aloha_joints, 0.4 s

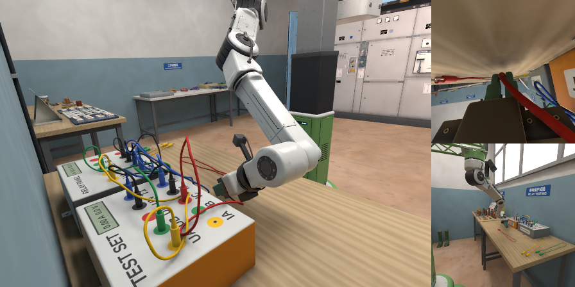R joints -36 68 -126 48 92 -104 -4, 708 290 32, 5 -82 -57, 100 6 0, 12. Torso joints 575. Base. Camera 1010 742 335, -52 -80 -31, -83 56 -6
[-0.623, 1.187, -2.194, 0.830, 1.601, -1.824, -0.077, 0.12, 0.575, 0.000, 0.000, 0.000]

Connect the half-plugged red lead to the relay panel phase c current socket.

[-0.295, 1.407, -2.139, 1.398, 1.657, -1.784, 0.196, 0.00, 0.575, 0.000, 0.000, 0.000]
